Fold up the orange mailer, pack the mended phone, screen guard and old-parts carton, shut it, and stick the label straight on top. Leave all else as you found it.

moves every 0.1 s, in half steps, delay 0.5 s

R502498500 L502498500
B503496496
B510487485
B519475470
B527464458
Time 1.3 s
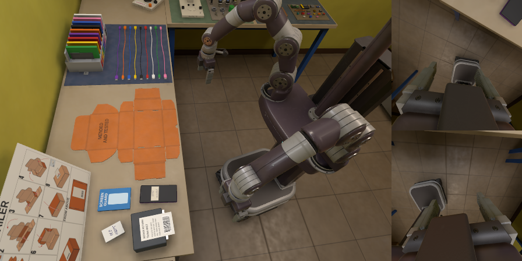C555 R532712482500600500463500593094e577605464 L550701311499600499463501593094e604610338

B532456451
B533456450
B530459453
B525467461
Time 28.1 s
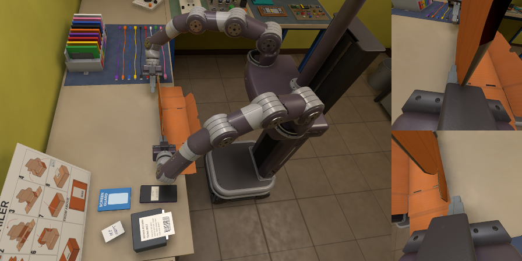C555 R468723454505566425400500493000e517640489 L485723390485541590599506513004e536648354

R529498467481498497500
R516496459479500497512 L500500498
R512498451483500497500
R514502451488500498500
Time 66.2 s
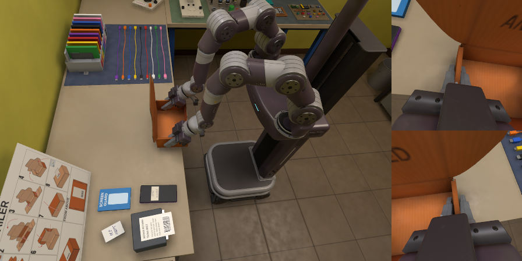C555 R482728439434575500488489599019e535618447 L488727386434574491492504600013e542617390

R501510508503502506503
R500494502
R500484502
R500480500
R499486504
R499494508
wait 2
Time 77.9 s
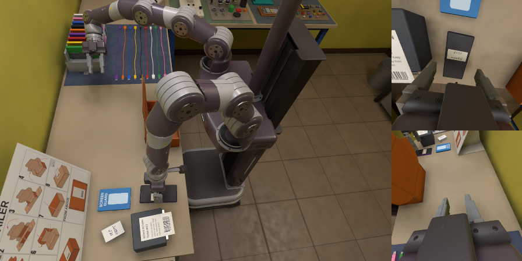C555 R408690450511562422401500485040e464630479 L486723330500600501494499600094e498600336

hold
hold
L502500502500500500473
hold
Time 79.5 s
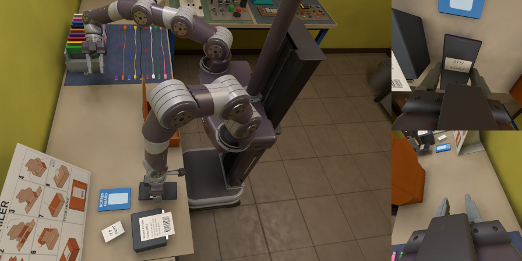C555 R408690450511562422401500485040e464630479 L486721330500600500494500600072e501596338

L530470574500542500500
L536462595500554500500
L535460604500558500500
L528464609500558500500
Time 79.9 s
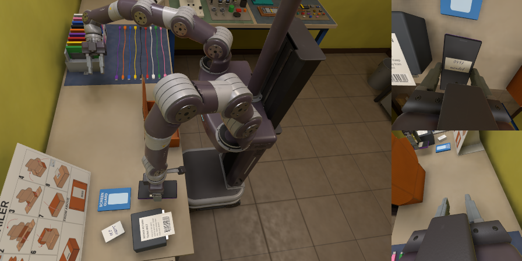C555 R408690449511562422401500485040e464630479 L485720330500600500494500600072e501595338

L521470614502560500500
L509478618502562500500
L496486622502564500500
L482494623502564500500
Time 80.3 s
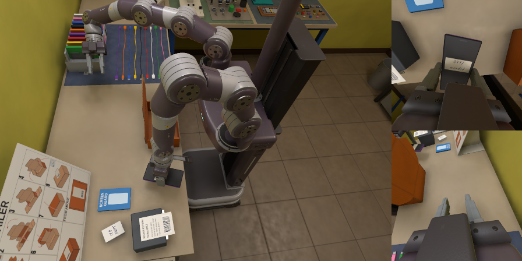C555 R408690450511562422401500485040e464630479 L492713348500600499530501596072e505588352

L475500620502562500500
L471502618502560500500
L472502612504558499500
L471502606504556499500
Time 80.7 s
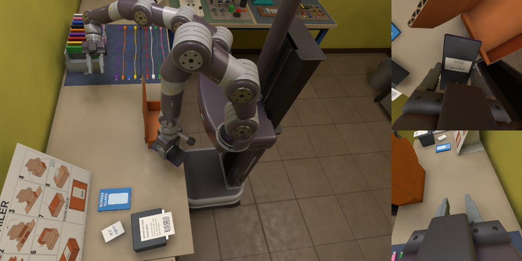C555 R408690450511562422401500485040e463630479 L493708374500600499569501573072e509583372

L475502595502548500500
L485500559502530502500
hold
hold
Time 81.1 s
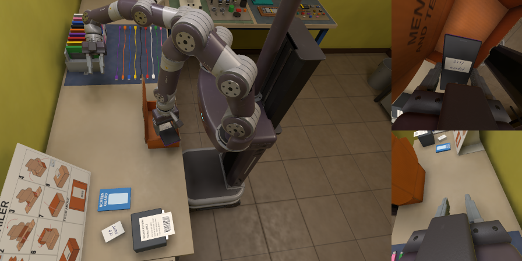C555 R408690450511562422401500485040e464630479 L487709399500600499593500536072e508587388

hold
L502526500
L504556499
L506568499
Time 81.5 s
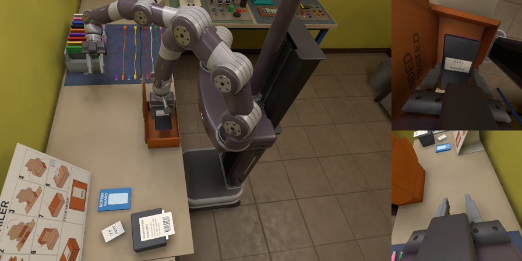C555 R408690450511562422401500485040e464630479 L483710412500600500599500513072e508589395

L504564497
L504556497
L504548497
L502536498
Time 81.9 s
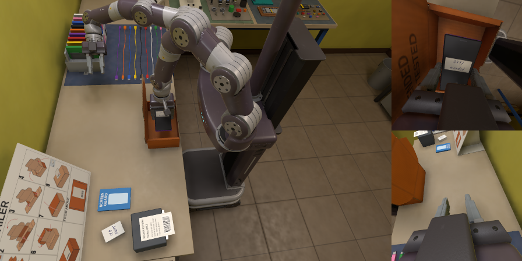C555 R408690450511562422401500485040e464630479 L483716412500600500599500513072e505594397

L502520498
L502506500
L504500499500500500510
L502500500500500500508
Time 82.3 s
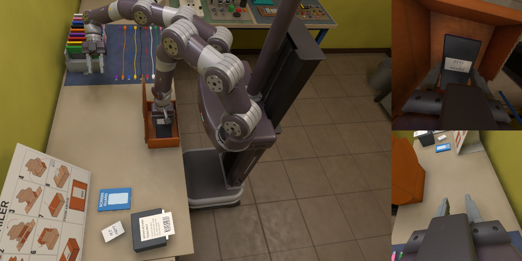C555 R408690450511562422401500485040e464630479 L484729412500600500599500513072e499605401

L502496498
L502472498
L502446500
L502420500
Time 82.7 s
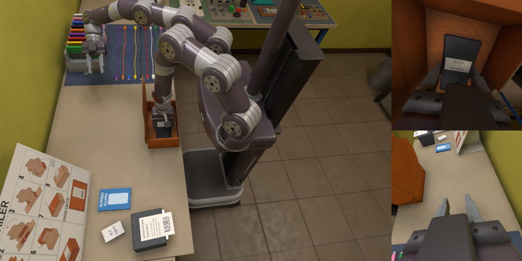C555 R408690450511562422401500485040e464630479 L484732412500600500599500513082e498607402

L505410491500500500514
L514434459
L522468421
L528484398
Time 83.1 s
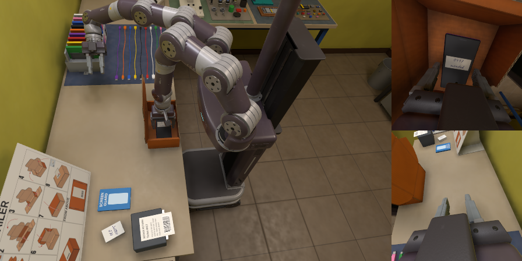C555 R408690450511562422401500485040e464630479 L483726412500600500599500513080e501602400

L531486392500498498500
L532486387498484498500
L530486384498468500500
L517488380498452500500
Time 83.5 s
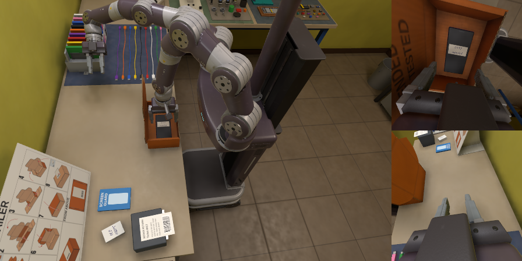C555 R408690450511562422401500485040e463630479 L486713404499600500599501513094e507590391

L498490379500440498500
L467496384500432498500
L438502393498430500500
L417508404496432501500
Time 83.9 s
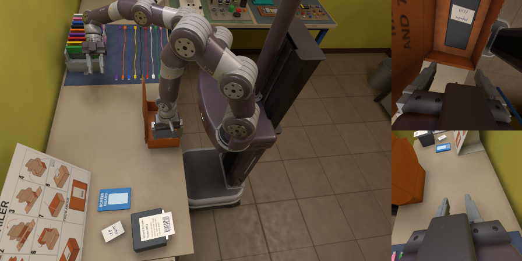C555 R408690450511562422401500485040e464630479 L492710380499600501597500525094e508585376

L405512416496434499500
L402512421498434498500
L403512425498434500500
L407510426498436502500
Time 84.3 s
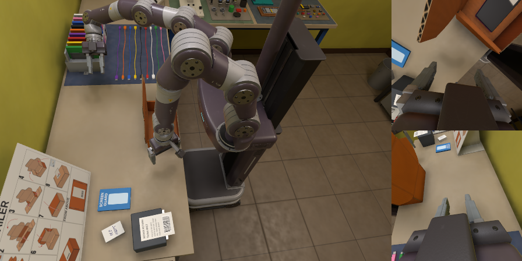C555 R408690450511562422401500485040e464630479 L485709356500600501575499566094e506585358

L409510430498440502500
L414510435498442500500
L424510442498448500500
L453506463498468502500
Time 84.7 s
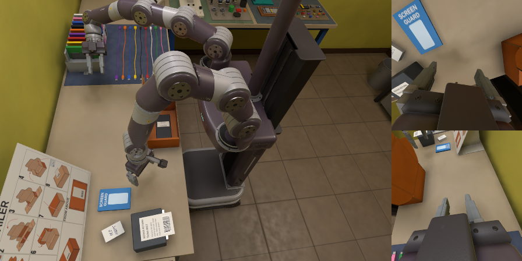C555 R408690450511562422401500485040e464630479 L465711339501600501535499594094e497593348

hold
hold
L502498500
L500504500
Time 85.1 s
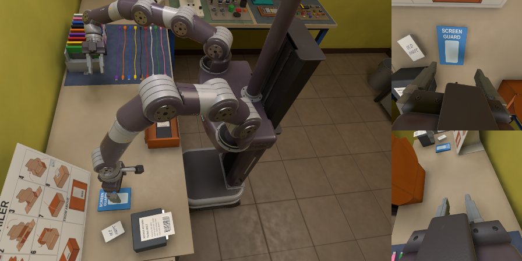C555 R408690449511562422401500485040e464630479 L447713325501600501494499600094e489604341

L498536498
L495568497
L498576498
L502566500
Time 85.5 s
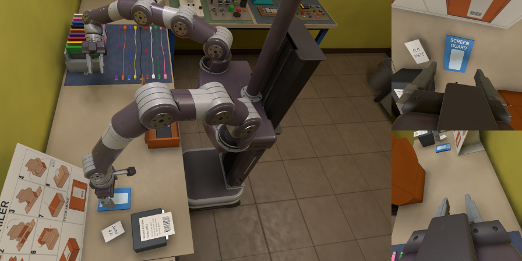C555 R408690450511562422401500485040e464630479 L445713323500600500489500599094e489605340

L502546500
L504528499
L502512500
hold
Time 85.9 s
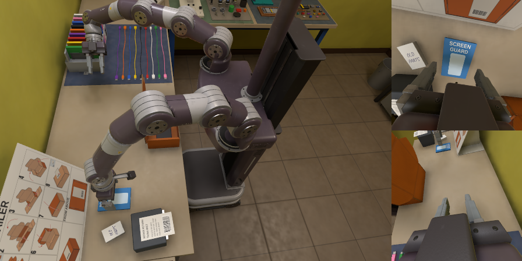C555 R408690449511562422401500485040e464630479 L443725323500600501489500599094e485614339

hold
L502498500500500500488
hold
hold
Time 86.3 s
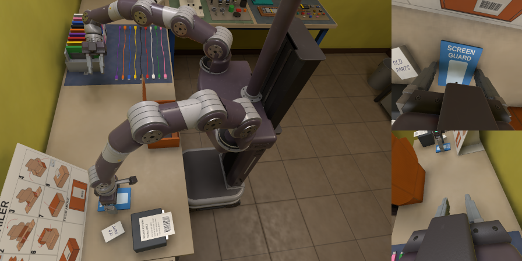C555 R408690450511562422401500485040e464630479 L444732323500600500489500599094e483620338

hold
L502496500
L502486500
L502472502
L502446502
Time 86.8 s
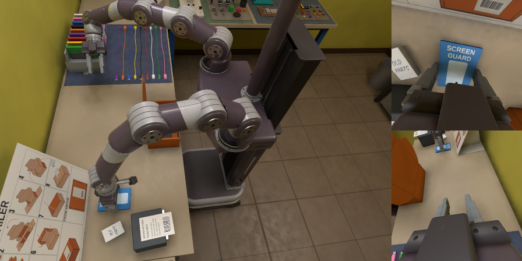C555 R408690450511562422401500485040e464630479 L444732323500600500489500599084e483620338

L500428500
L500448500
L502480500
hold
hold
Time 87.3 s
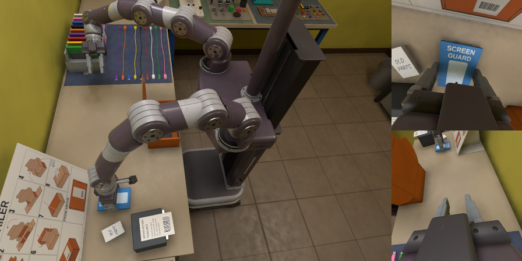C555 R408690449511562422401500485040e464630479 L444728323500600500489500599084e485615339

L536490524500522500500
L571480549500544500500
L587476561500554500500
L592476566500558500500
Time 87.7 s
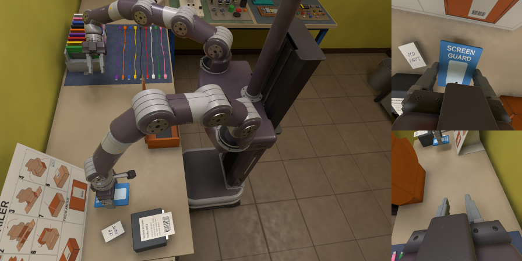C555 R408690450511562422401500485040e464630479 L444720323500600500489500599084e486611339

L595478570500562500500
L599476571500564500500
L603476572502566498500
L603476574502566498500
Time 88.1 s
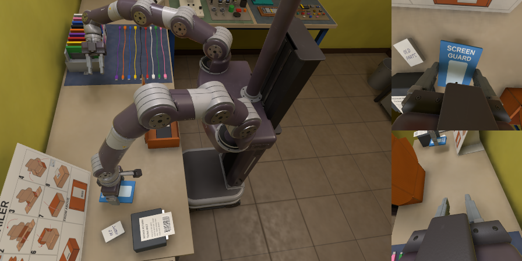C555 R408690449511562422401500485040e464630479 L453718330500600500510500600084e491602344

L594478582502566498500
L584478594502568498500
L556484606502568498500
L527492617502566498500
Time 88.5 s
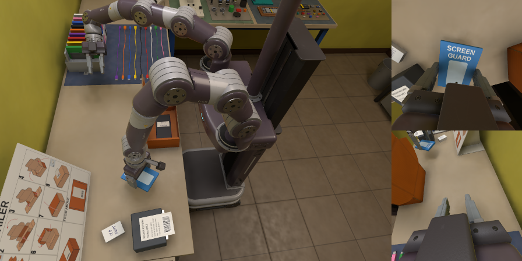C555 R408690450512562422401500485040e464630479 L473713345499600499553501585084e501590353

L499498620502554500500
L481502621502542500500
L472502616502524500500
L472502614
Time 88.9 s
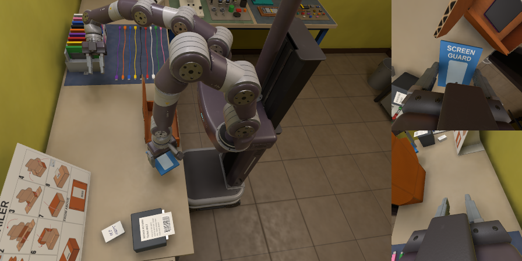C555 R408690450511562422401500485040e463630479 L491709364500600500587501549084e509584367

L473502608
L477504597
L486502561
hold
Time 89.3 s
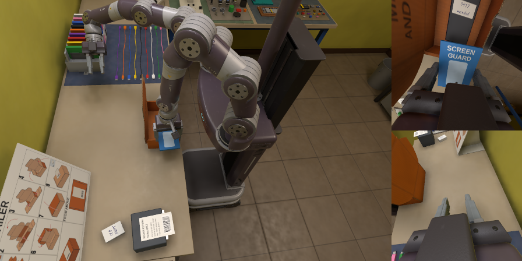C555 R408690450511562422401500485040e463630479 L490709389500600499599500514084e509586384

hold
hold
L502524500
L502550500
